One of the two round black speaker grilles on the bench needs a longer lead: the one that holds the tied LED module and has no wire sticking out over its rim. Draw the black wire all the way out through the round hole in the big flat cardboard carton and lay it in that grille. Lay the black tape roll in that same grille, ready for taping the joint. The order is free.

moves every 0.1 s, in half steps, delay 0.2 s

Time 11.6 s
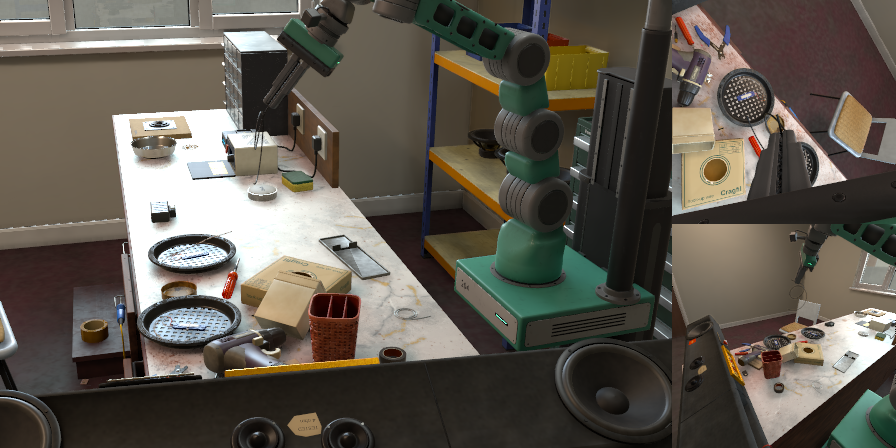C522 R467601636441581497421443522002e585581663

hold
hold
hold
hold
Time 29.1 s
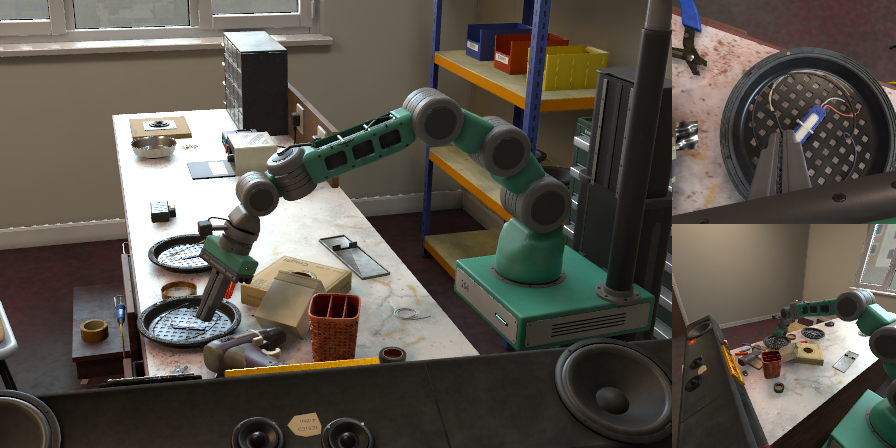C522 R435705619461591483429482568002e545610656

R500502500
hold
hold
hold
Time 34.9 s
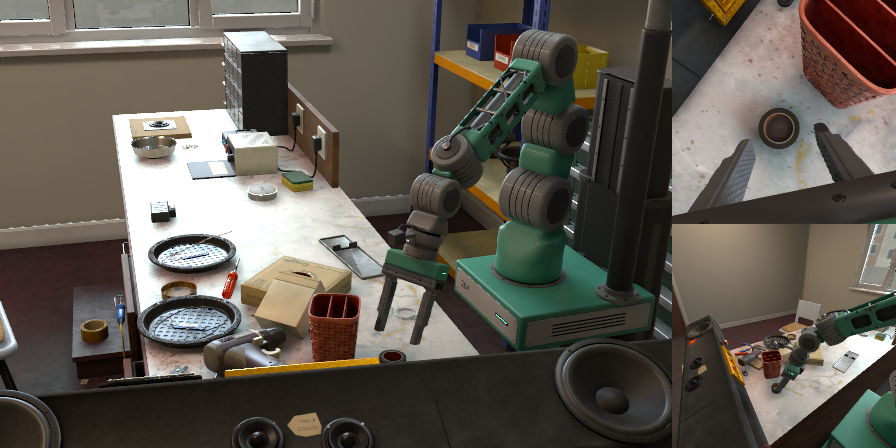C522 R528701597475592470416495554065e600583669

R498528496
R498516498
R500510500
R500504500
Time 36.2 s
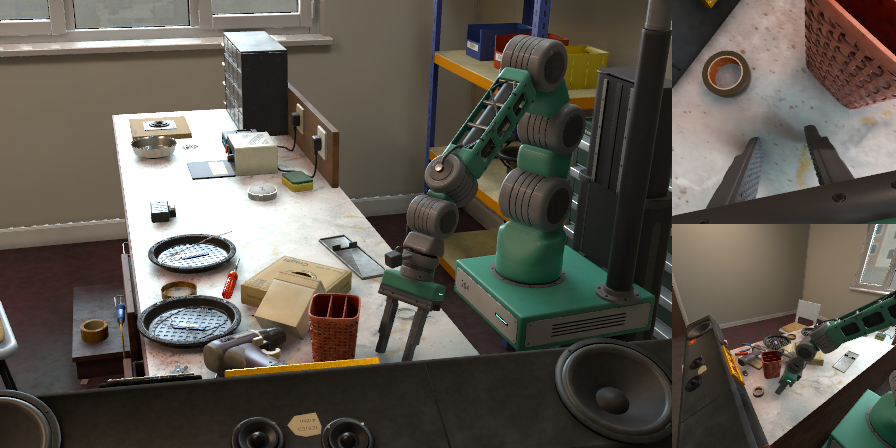C522 R527710596475592470416495554040e594585664

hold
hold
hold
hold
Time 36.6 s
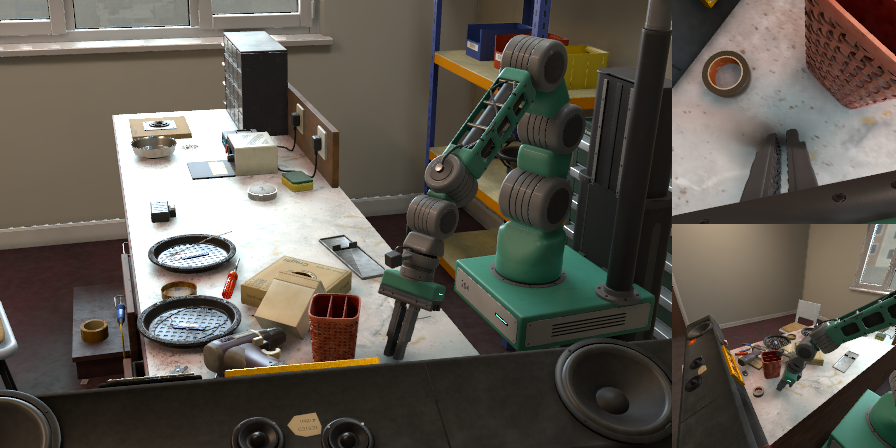C522 R527710596475592470416495554004e594585664

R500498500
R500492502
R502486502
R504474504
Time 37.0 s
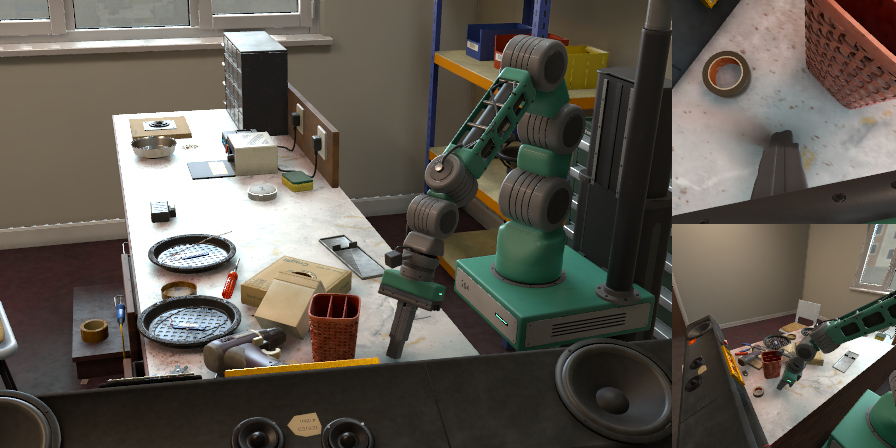C522 R527710596475592470416495554000e594585664

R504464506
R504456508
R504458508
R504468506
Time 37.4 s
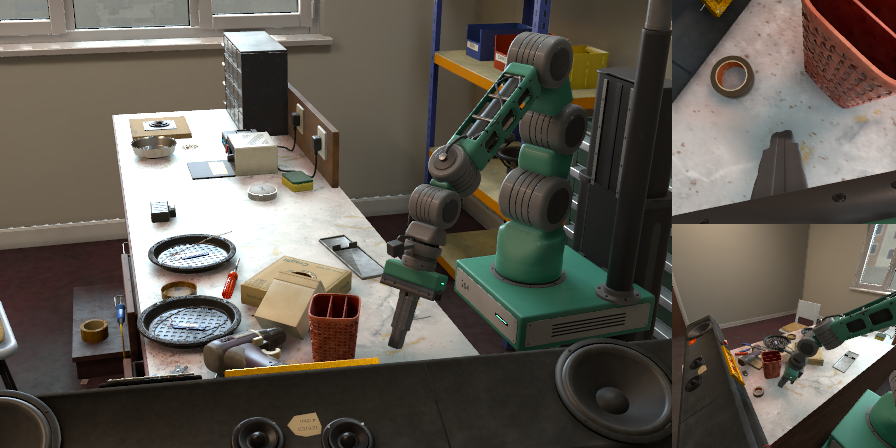C522 R528704597475592470416495554000e597584667

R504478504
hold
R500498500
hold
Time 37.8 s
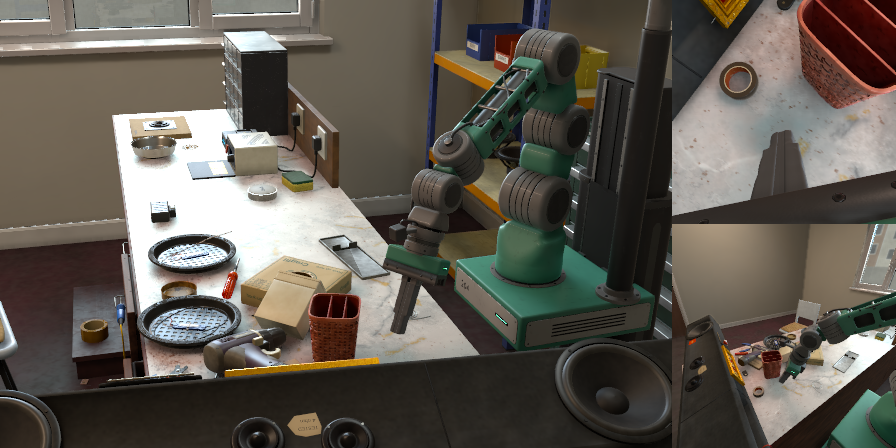C522 R529698598475592470416495554000e602583671

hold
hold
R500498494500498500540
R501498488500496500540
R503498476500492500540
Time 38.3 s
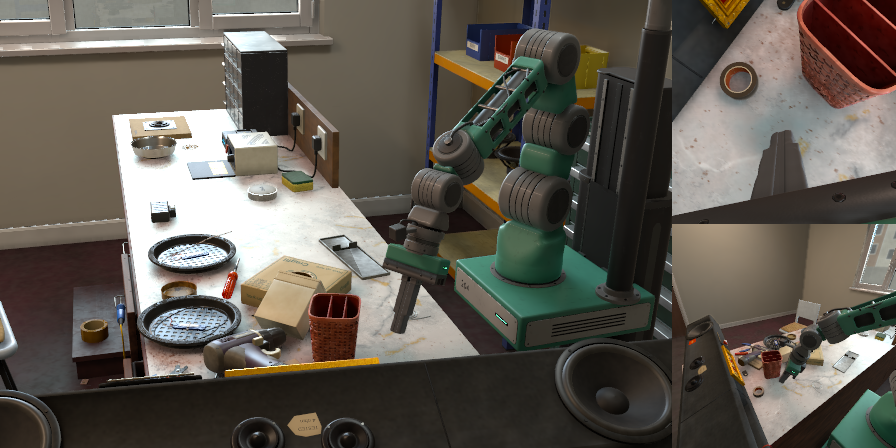C522 R529698598475592470416495554000e602583671

R502496464500488500540
R499494450500484498540
R497498442500482498540
R495500438498480500540
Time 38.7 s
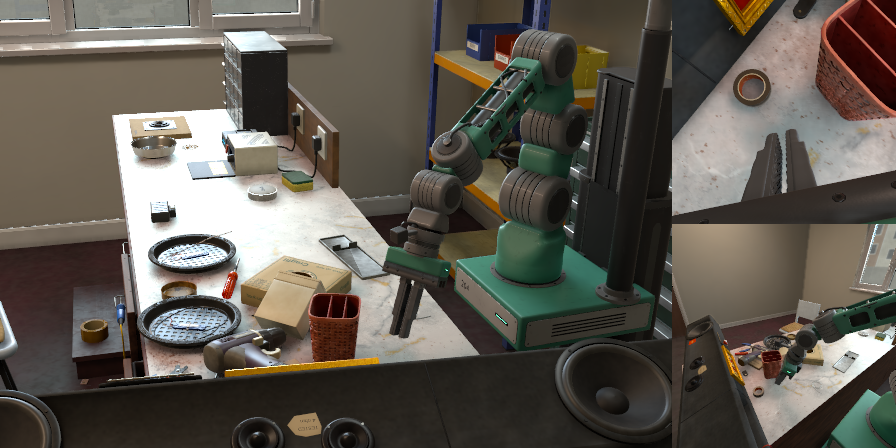C522 R529697592477592469413495549012e600583669

R491502440498480500540
R489502448498484500500
R488504459498486500500
R493502472498490500500
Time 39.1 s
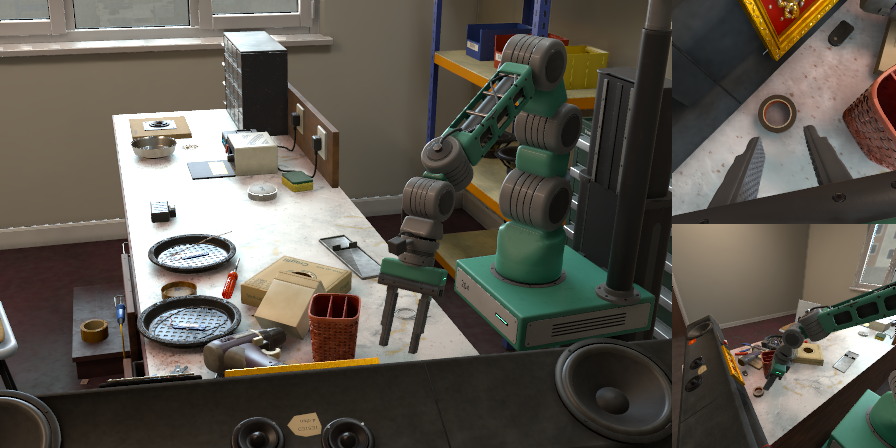C522 R528697580482592466407496536048e593584662

R495502482
R498500492500498500500
hold
hold
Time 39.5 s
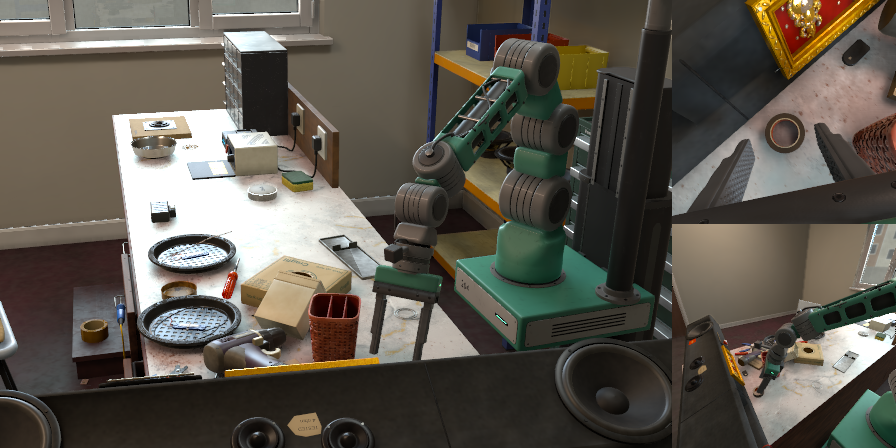C522 R526698575484592465405496531066e589585658

R500500500
hold
R500504500
R500508498
R498516496
R498526494
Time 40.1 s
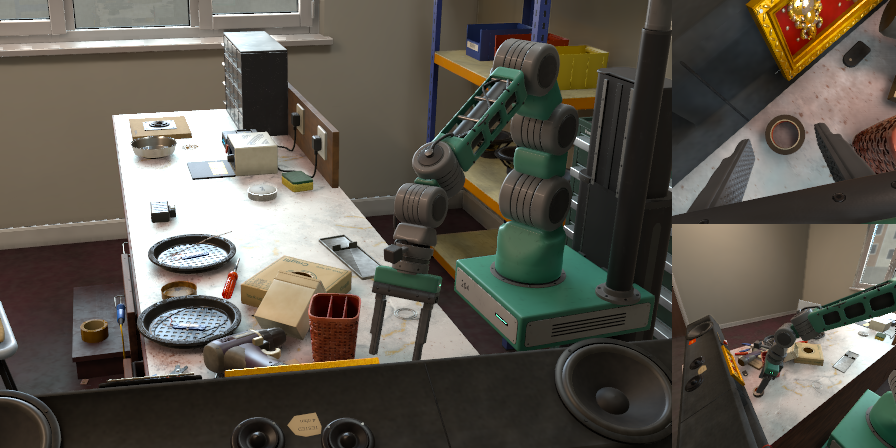C522 R526698574484592465405496531066e589585657

R498534494
R498540494
R496536494
R498530496
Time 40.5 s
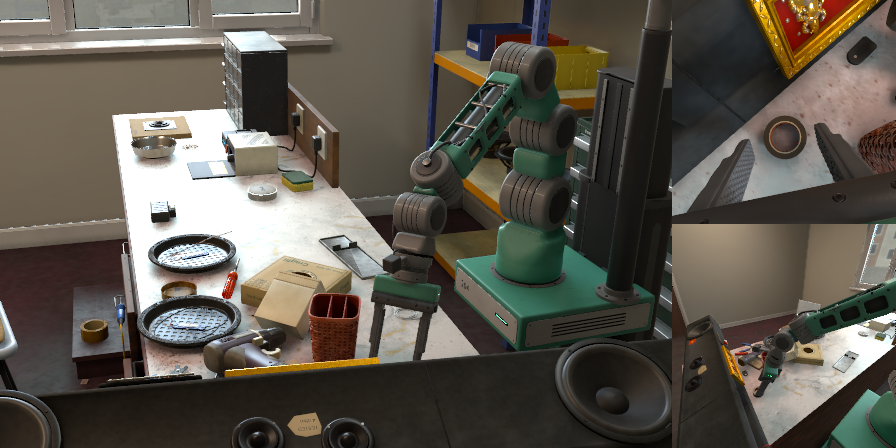C522 R526703573485592465405496531066e587587655

R500520498
R500512500
R500506500
hold
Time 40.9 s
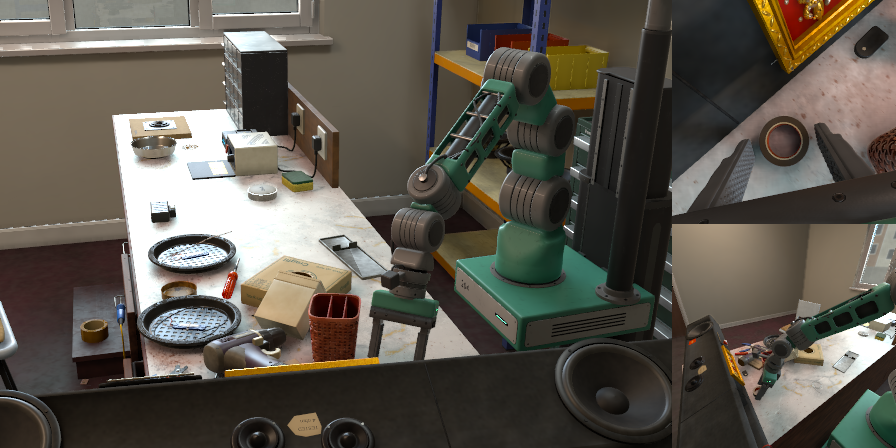C522 R525709572484592465405496531066e584589652

hold
R500500500500500500460
R500500500500500500460
R500500500500500500460
hold
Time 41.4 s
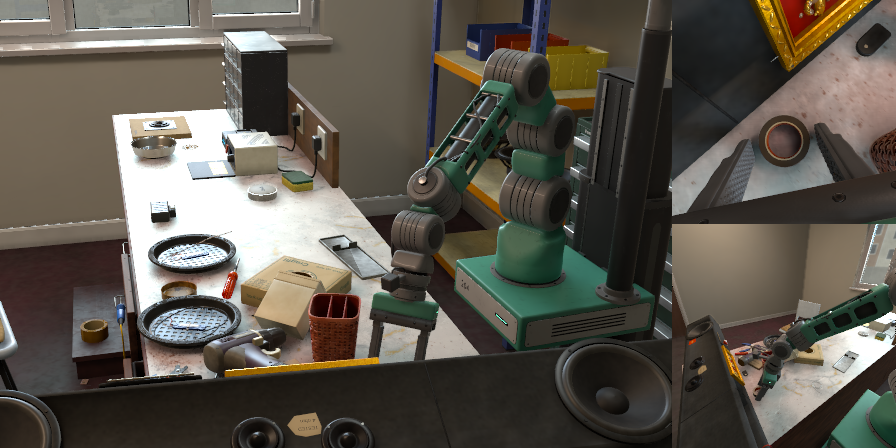C522 R525710572484592465405496531066e584589651

R500500500500500500460
R500500500500500500490
R500496500500500500490
R500490502500500500490
R500478504
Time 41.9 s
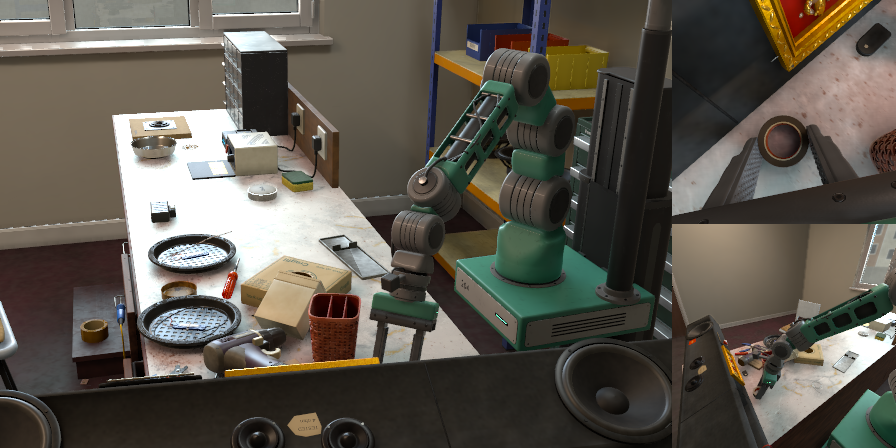C522 R525710572484592465405496531049e584589651

R502468506
R504460508
R504456508
R502462508
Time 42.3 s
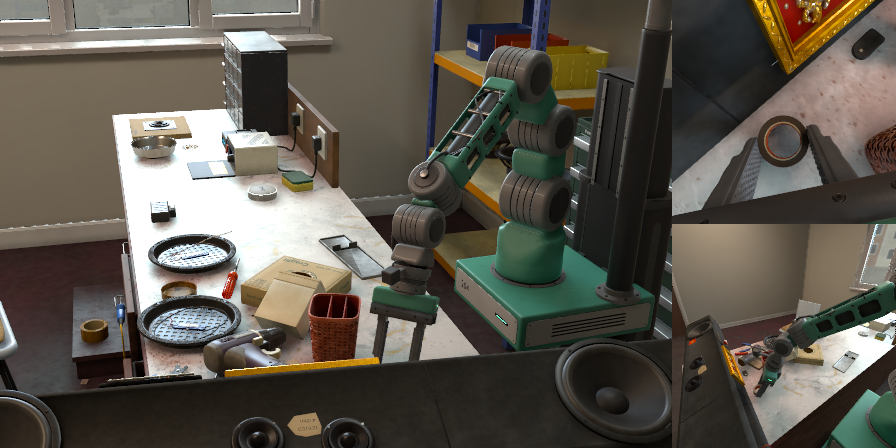C522 R525706573484592465405496531049e585588653

R502472504
R500484502
hold
hold
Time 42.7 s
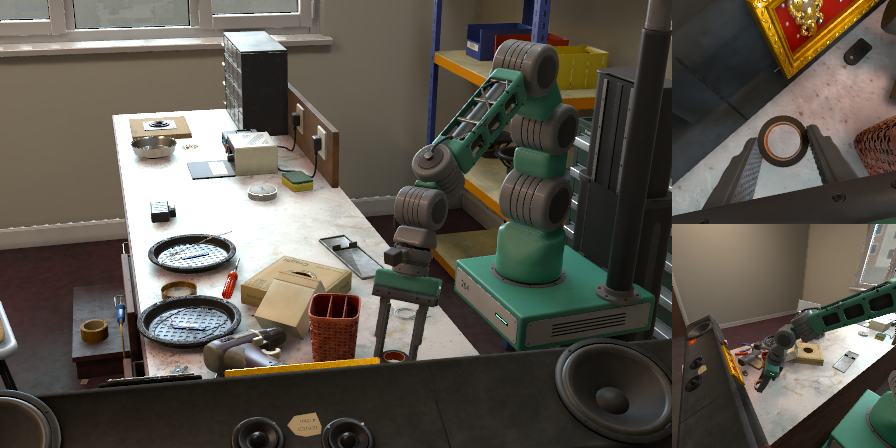C522 R526699575484592465405496531049e589586657

hold
R500488502
R500474502500502500500
R500448500500506500500
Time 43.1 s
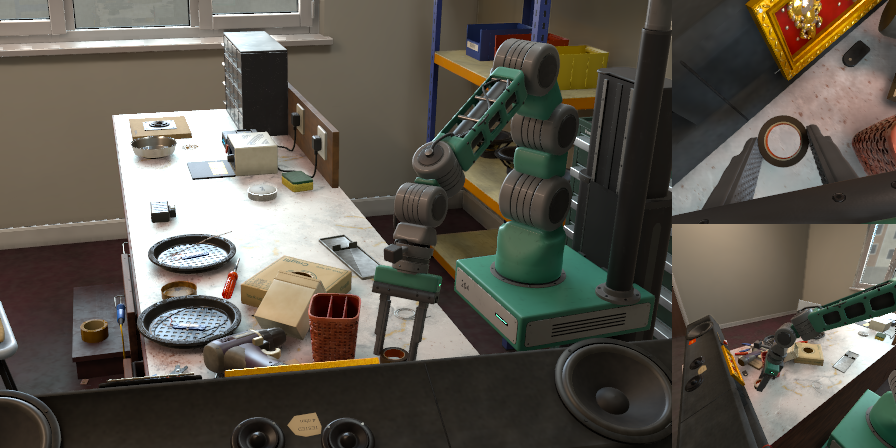C522 R526698575484592465405496531049e589585657

R498428500500508500500
R492414504500508500500
R483414511500510498500
R463430524502510498500
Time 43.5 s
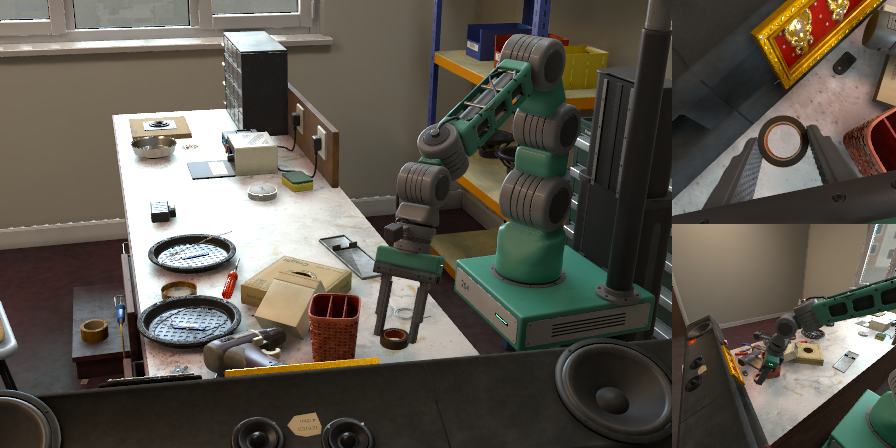C522 R526686575483592465406496535049e592584661

R442450535502510500500
R420476548502512500500
R409492557500512500500
R403500561500512500500
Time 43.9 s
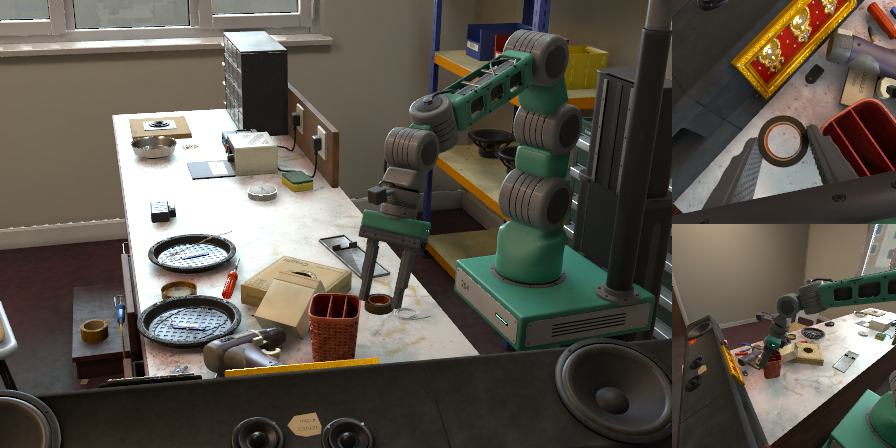C522 R517673580481592467409496541049e594582664

R401500561500510502500
R401500561500510502500
R401500561500512502500
R401500563500512502500
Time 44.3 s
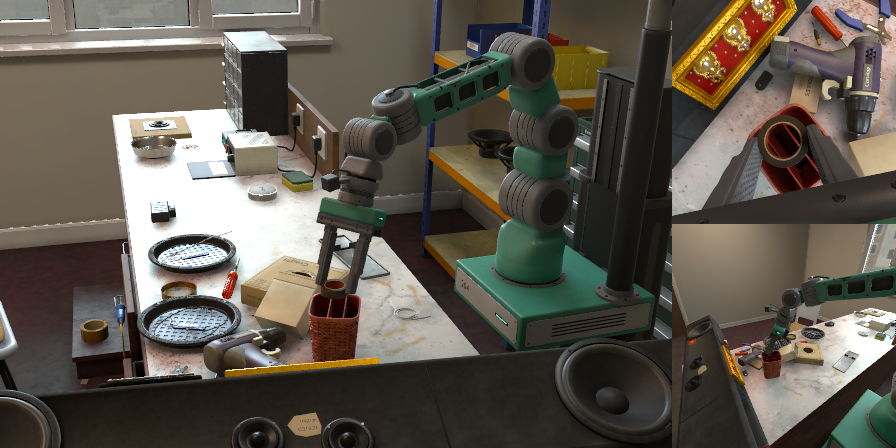C522 R497673592479592468412497548049e587583663

R403500561500512502500
R403500561500512500500
R403502561500512500500
R403510561500512502500
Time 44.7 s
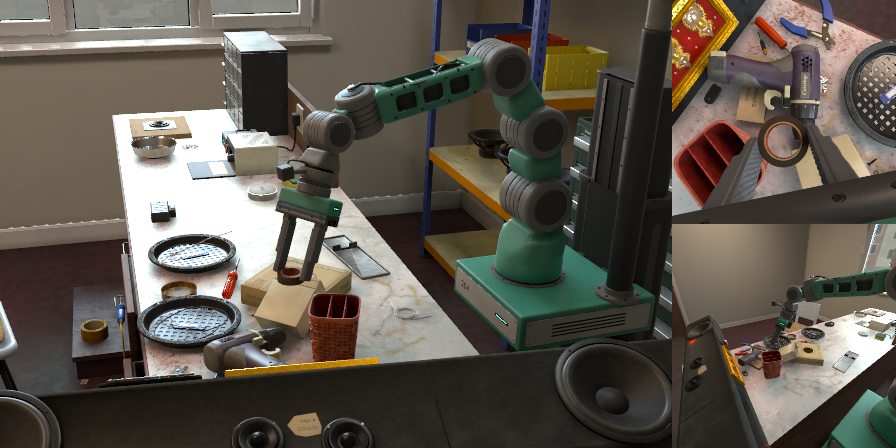C522 R477673605476592470417496555049e576587662

R405518559500510502500
R411532555500510502500
R413544552500512502500
R416554550500512502500
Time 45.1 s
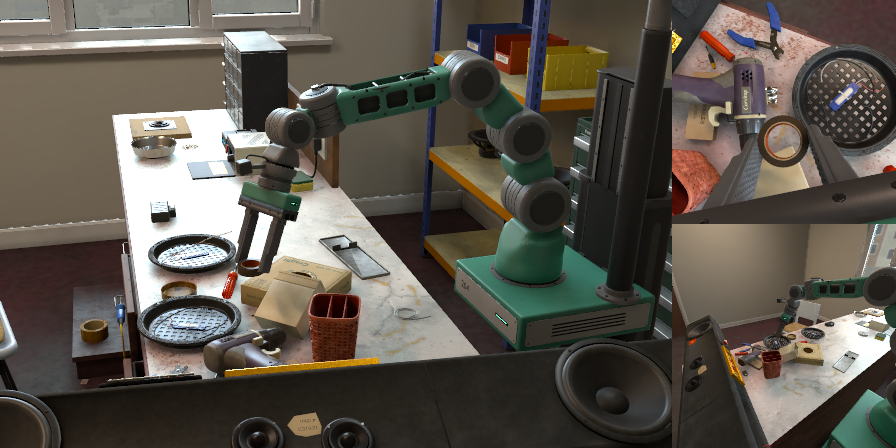C522 R457675617474593472421497561049e563593663

R418560550500512502500
R422564548500510502500
R428564544500510502500
R444564533500508504500
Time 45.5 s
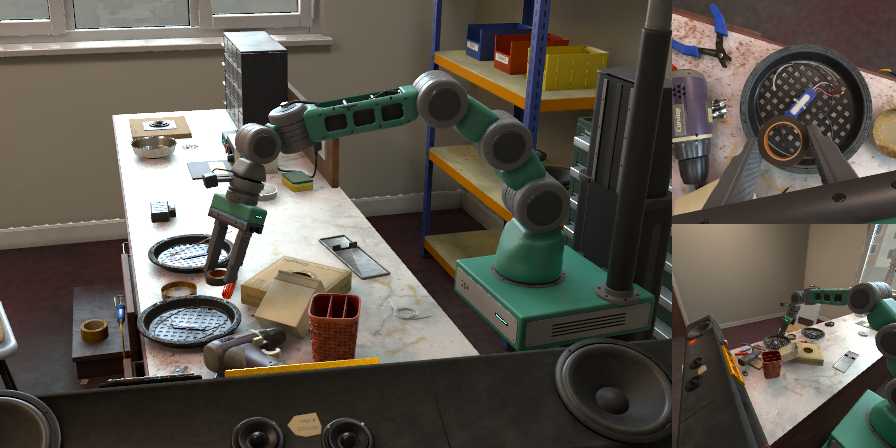C522 R440687628472593474426497567049e549603664

R461564522
R481558511500502502500
R492552504
R498540500
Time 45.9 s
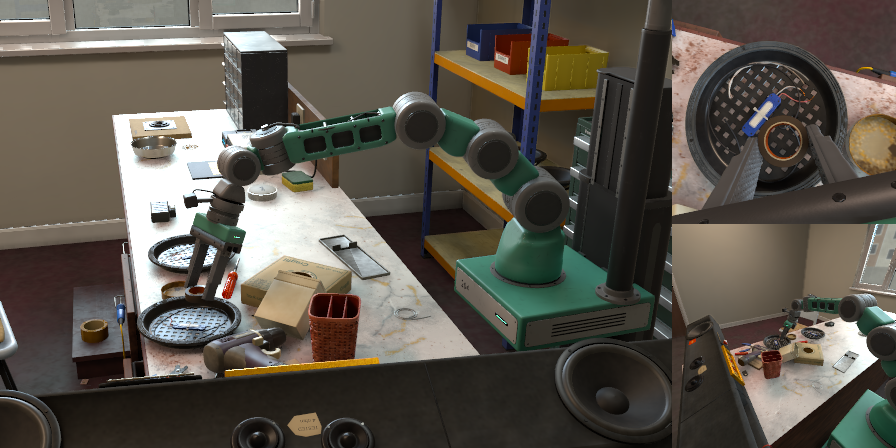C522 R430699634470592475429496570049e539615666

R500530498
R500518498
R502512500
hold
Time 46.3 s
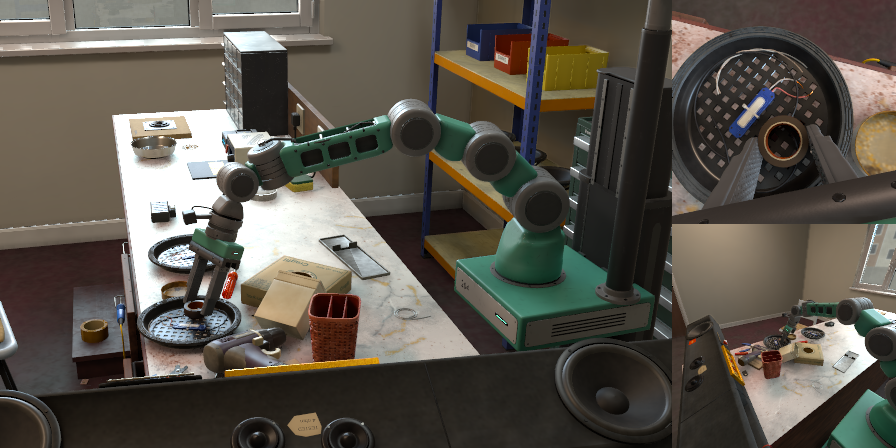C522 R429707635470592476429496571049e537618666

hold
R500502500
hold
hold
R500500500500502500510
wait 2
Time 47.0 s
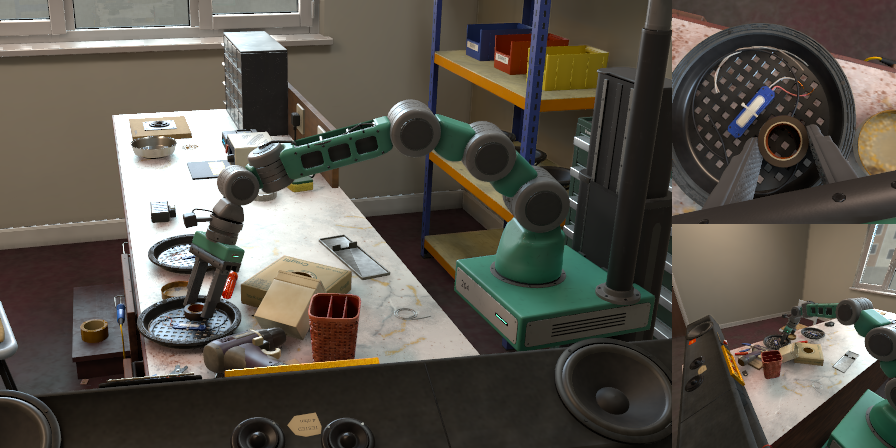C522 R429708635470592475429496571049e537619666

R500502500
hold
hold
R500496500
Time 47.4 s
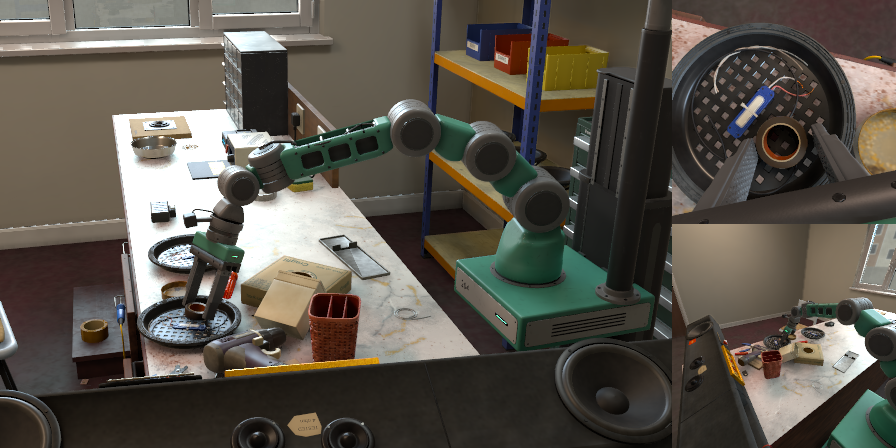C522 R429708635470592476430496571059e537619666

R500488500
R500472500
R502454502
R504432504500500500540
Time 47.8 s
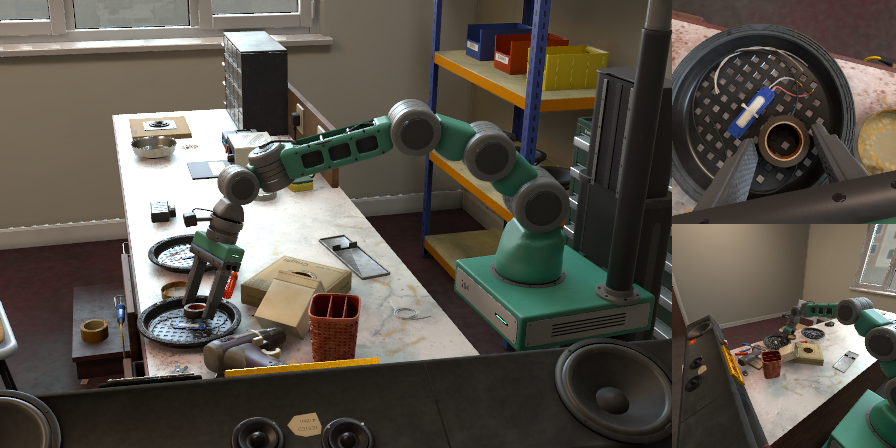C522 R429708635470592476430496571059e537618666

R508416506500498500540
R508408508500498500540
R510414507500500498540
R508430506500500500540
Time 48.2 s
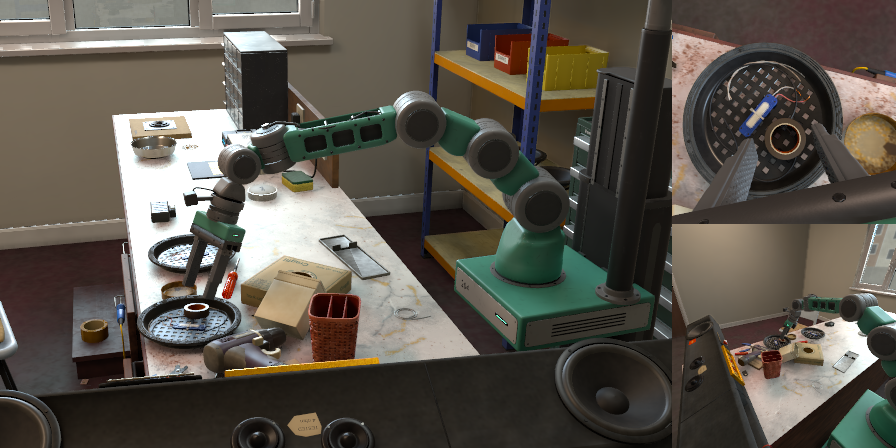C522 R430695635469592476430495571059e540613667

R506454506500500500538
R502474504
R500490502
hold
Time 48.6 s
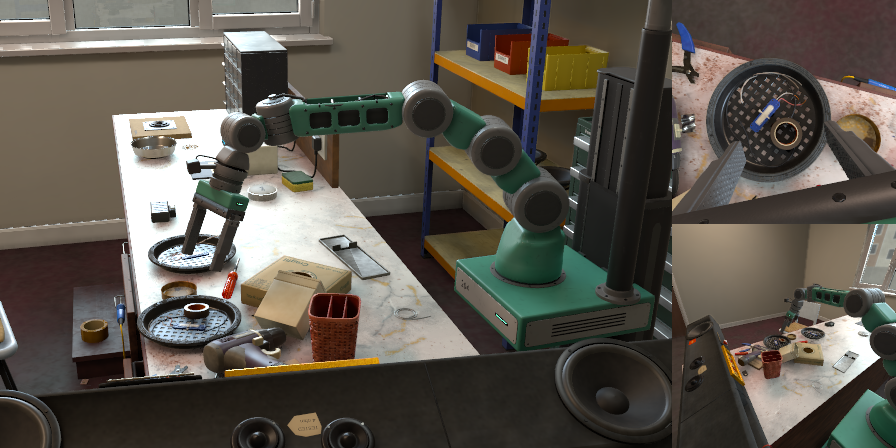C522 R432680637469592476430495571090e543609668

hold
hold
hold
hold
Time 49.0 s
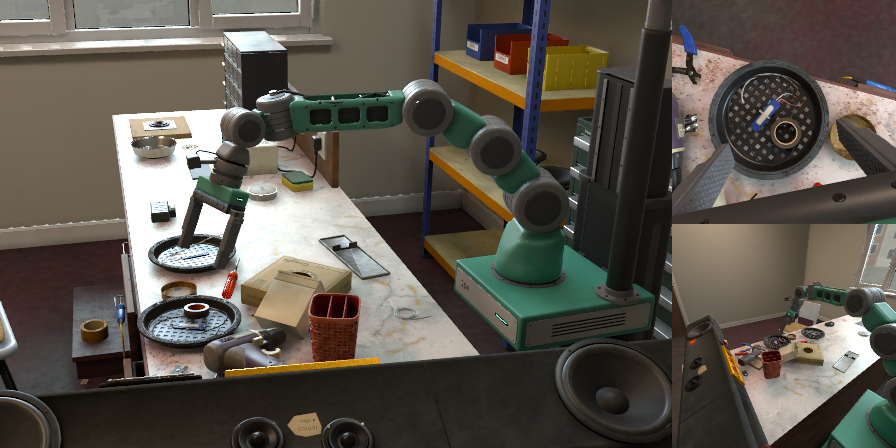C522 R432679637469592476430496571110e543609668

hold
hold
hold
hold
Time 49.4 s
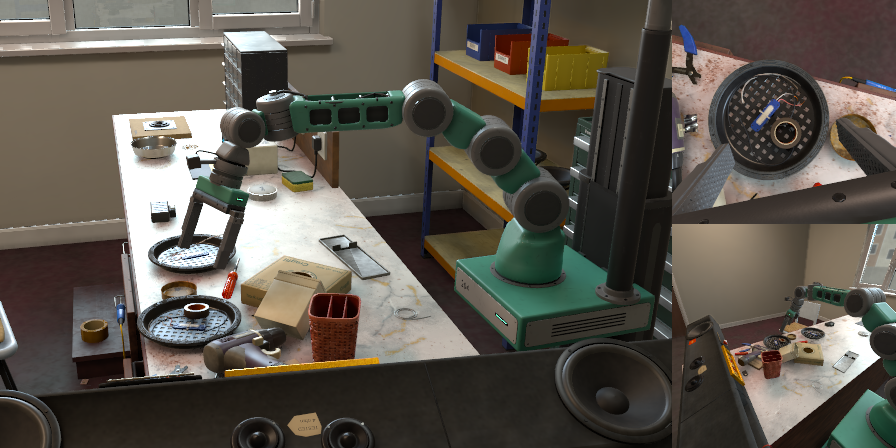C522 R432679637469592476430496571110e543609668

hold
hold
hold
hold
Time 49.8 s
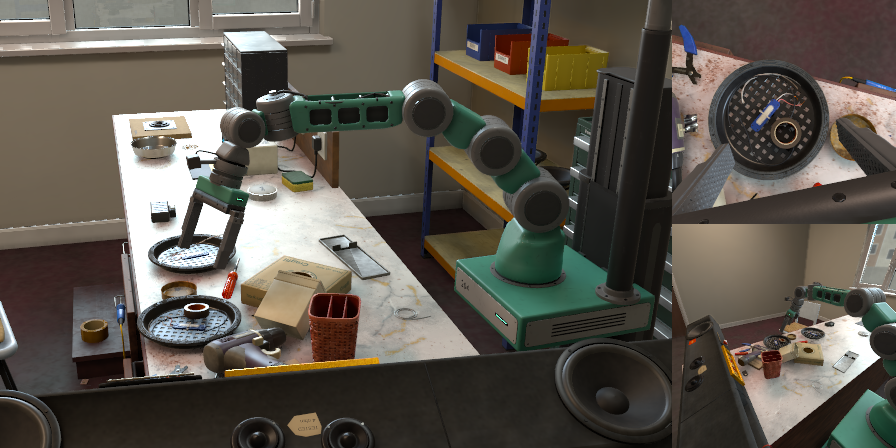C522 R432679637469592476430496571110e543609668

done
